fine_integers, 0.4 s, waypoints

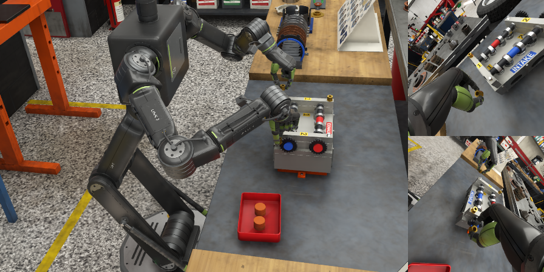R 453 -177 177, 0 0 -100, 17 99 0, 4, tips 17 34 124, 16 60 125, 6 44 64, -10 41 57, -22 41 51. L 434 160 172, -1 1 -100, -99 17 1, 5, tips 17 -32 124, 16 -60 125, 7 -44 65, -10 -42 58, -22 -41 53. Base. Camera 560 -1371 1026, -23 79 -57, 97 22 -7
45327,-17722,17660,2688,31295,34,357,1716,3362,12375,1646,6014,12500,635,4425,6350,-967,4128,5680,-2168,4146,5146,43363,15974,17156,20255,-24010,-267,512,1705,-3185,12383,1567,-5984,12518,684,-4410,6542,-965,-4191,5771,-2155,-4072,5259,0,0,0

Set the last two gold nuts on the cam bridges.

54826,-13356,20463,-2570,31345,-4,0,1702,5085,11771,1917,4118,11786,631,4499,6322,-1064,4360,5615,-2153,4204,5040,44856,10771,18849,22968,-21415,-410,0,1844,-5209,11675,1966,-3957,11722,685,-4511,6341,-1064,-4295,5673,-2155,-4172,5159,0,0,0
